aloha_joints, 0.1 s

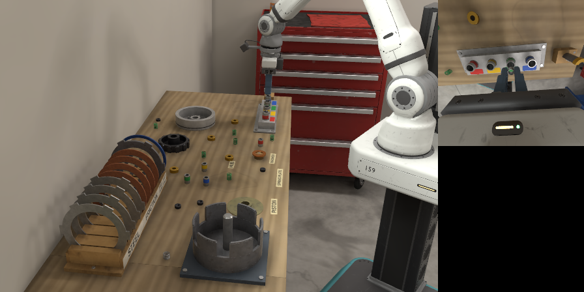R joints 94 26 110 0 44 -36, 26 -494 97, 0 -1 -100, -84 -54 0, 13. Torso joints 502. Base. Camera 1360 407 666, -69 -58 -44, -64 76 0
[1.640, 0.447, 1.913, 0.002, 0.775, -0.636, 0.12, 0.502, 0.000, 0.000, 0.000]

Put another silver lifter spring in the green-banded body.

[1.640, 0.471, 1.924, 0.002, 0.741, -0.636, 0.00, 0.502, 0.000, 0.000, 0.000]
